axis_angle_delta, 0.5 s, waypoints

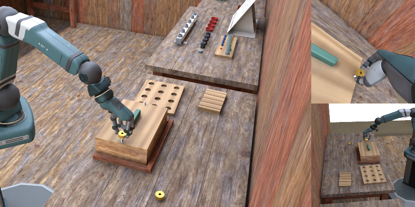R 389 -432 122, 0 0 -100, 58 -81 0, 14, tips 15 27 124, 16 66 125, 6 45 63. Base. Camera 16 -1313 858, 41 73 -54, 89 -46 6

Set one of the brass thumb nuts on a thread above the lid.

position: 0.0 0.0 -1.3; gripper: 0.0; thumb: 0.1 0.9 -0.2; index: 0.1 -0.9 -0.2; middle: 0.0 0.0 0.0
